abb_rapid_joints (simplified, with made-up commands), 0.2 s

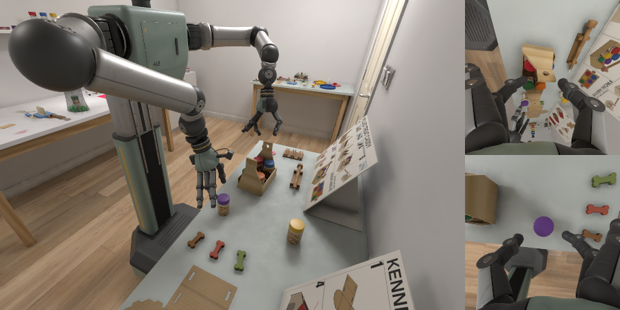R joints 91 46 -119 125 -56 -34 -118, 459 -186 112, 34 6 -94, 17 -98 0, 65, tips 0 -42 145, 23 102 130, 0 41 146, -23 102 130. L joints 93 50 -105 116 -58 -6 -23, 509 153 188, 18 -29 -94, 98 8 17, 51, tips 0 36 145, 23 -100 132, 0 -33 146, -23 -100 132. Torso joints 821. Base. Camera 732 -660 566, -37 78 -51, 90 44 2
T_ROB_R: MoveAbsJ [91.0,45.7,-119.0,125.3,-56.4,-33.5,-117.9], v10, fine, tool0;
T_ROB_R: g_MoveTo 64.9;
T_ROB_R: Set_thumb [0.0,-42.1,144.7];
T_ROB_R: Set_index [23.0,101.9,129.6];
T_ROB_R: Set_middle [0.0,40.5,146.3];
T_ROB_R: Set_ring [-23.0,102.3,129.5];
T_ROB_L: MoveAbsJ [93.2,50.2,-104.7,116.1,-58.3,-6.2,-23.5], v10, fine, tool0;
T_ROB_L: g_MoveTo 51.2;
T_ROB_L: Set_thumb [0.0,35.5,144.7];
T_ROB_L: Set_index [23.0,-99.6,131.9];
T_ROB_L: Set_middle [0.0,-33.3,146.4];
T_ROB_L: Set_ring [-23.0,-99.5,131.9];
Set_torso [821.4];
Set_base [0.0,0.0,0.0];

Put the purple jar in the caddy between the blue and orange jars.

T_ROB_R: MoveAbsJ [90.8,45.9,-119.1,125.2,-56.0,-33.5,-118.3], v10, fine, tool0;
T_ROB_R: g_MoveTo 65.5;
T_ROB_R: Set_thumb [0.0,-42.4,144.7];
T_ROB_R: Set_index [23.0,101.3,129.7];
T_ROB_R: Set_middle [0.0,40.9,146.3];
T_ROB_R: Set_ring [-23.0,102.3,129.7];
T_ROB_L: MoveAbsJ [94.6,56.5,-107.9,114.9,-56.9,-5.1,-38.6], v300, fine, tool0;
T_ROB_L: g_MoveTo 51.8;
T_ROB_L: Set_thumb [0.0,36.1,144.7];
T_ROB_L: Set_index [23.0,-103.8,127.7];
T_ROB_L: Set_ring [-23.0,-103.7,127.8];
Set_torso [823.1];
